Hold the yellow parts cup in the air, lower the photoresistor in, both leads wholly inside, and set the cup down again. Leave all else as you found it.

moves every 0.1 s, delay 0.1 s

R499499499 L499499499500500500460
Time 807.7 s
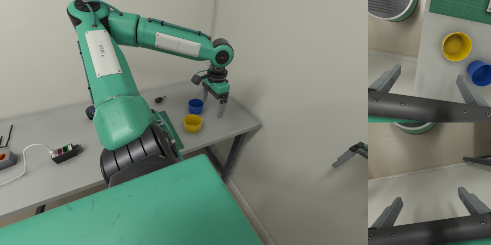C544 R617599287500600499461501592110e624535194 L531597366500600499460501592110e440523365

L497501500500498499460
L494504503500495499460
R500499498 L489508507501492498460
L484513511501488497476
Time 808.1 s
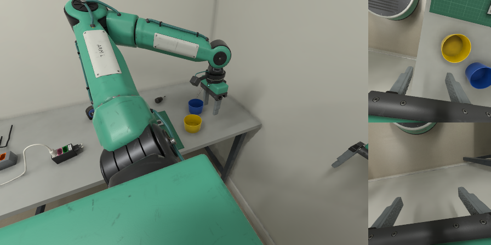C544 R617599287499600499461501592110e624535195 L529600368502600500454501589044e437522363

L480516514501484496500
L479518515501483496500
R499499499 L479517515501483496500
L480517514500482496500
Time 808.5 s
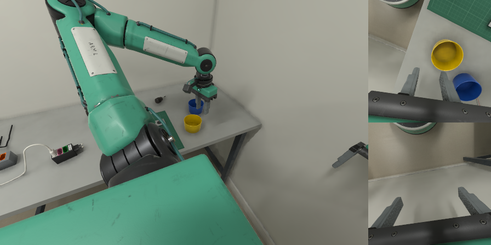C544 R618599287500600499461501592110e624535194 L521607375507600502434504575040e431518357

L481515513500484496500
L480515514501486497500
L478515515501490498500
L476516517
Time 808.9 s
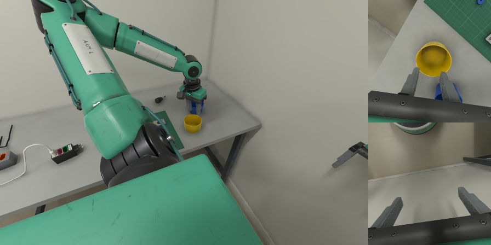C544 R617599287499600499461501592110e624535195 L512615381511599504421507561040e427516353

L478513515
L483509510
L490504505
L496501501
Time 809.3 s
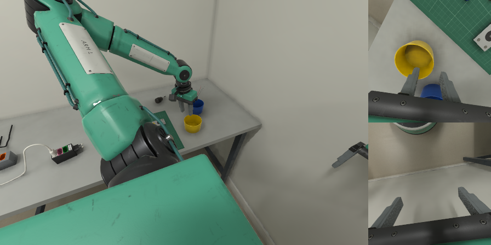C544 R618599287500600499461501592110e624535195 L505619386512599504420507560040e426516351

hold
L500499499
hold
L499503499
L500509499
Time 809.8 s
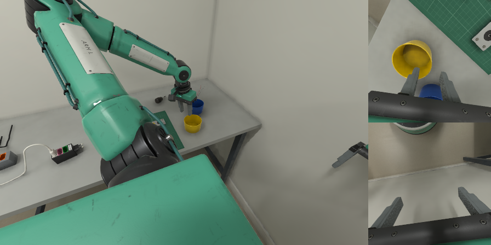C544 R618599287500600499461501592110e624535195 L505620386511599504420507560040e426517351

L500516499
L500521499
L500521499
L500517500
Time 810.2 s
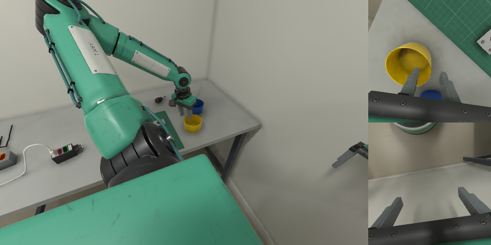C544 R618599287500600499461501592110e624535194 L505628386511599504420507560040e428520355

L500510499
L500503499
hold
L499499499500500499460
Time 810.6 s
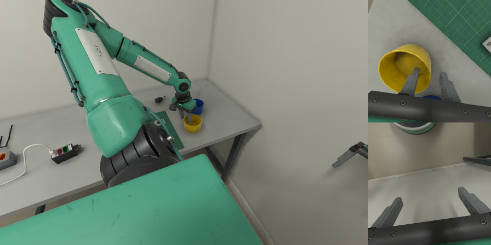C544 R618599287500600499461501592110e624535194 L506631387511599504420507560040e429521357

hold
hold
hold
hold
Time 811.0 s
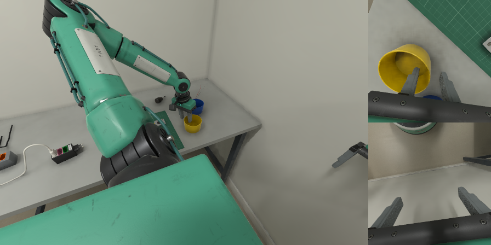C544 R618599287500600499461501592110e624535194 L505631387512599504420507560011e429521357

hold
hold
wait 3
L500498498
L499498498
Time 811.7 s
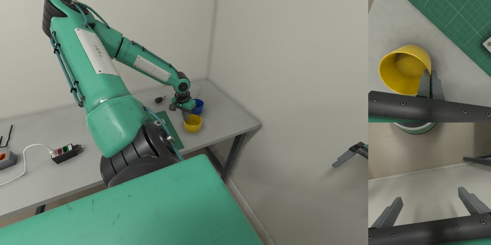C544 R618599287500600499461501592110e624535195 L505631387512599504420507560002e429521357

L499498498
hold
hold
R498500499 L500497499
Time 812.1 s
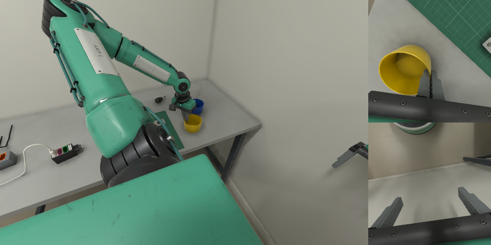C544 R617599287500600499461501592110e624535195 L505631386512599504420507560002e429521356

R492502501501502502500 L500492498
R483506504502504505500 L501484498
R471510508503507509500 L502473497
R463514511503509512500 L505464496
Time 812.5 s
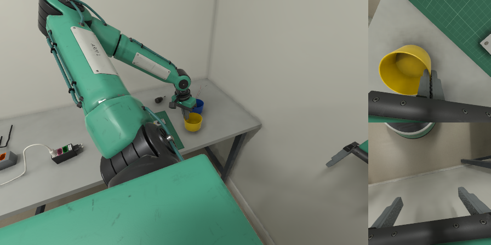C544 R609603290490600502468495595110e624538196 L506623386512599504420507560002e427518354

R459515514504510514500 L514460491
R459514516504511514500 L525463487
R460512518504511514500 L536476482
R462511520505511514500e500520511 L543490479500500500500
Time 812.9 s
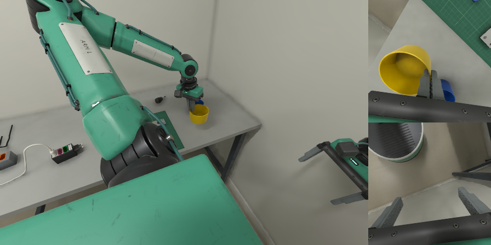C544 R594608297474596509483486598110e625547200 L516611381512599504420507560002e428517354

R464510521505511514500e499520511 L542498479e527515528
R465508521505511514500e499522511 L536500481e524517525
R467506521505511514500e499524510 L526500485
R468505522505511515500e498524511 L517500490
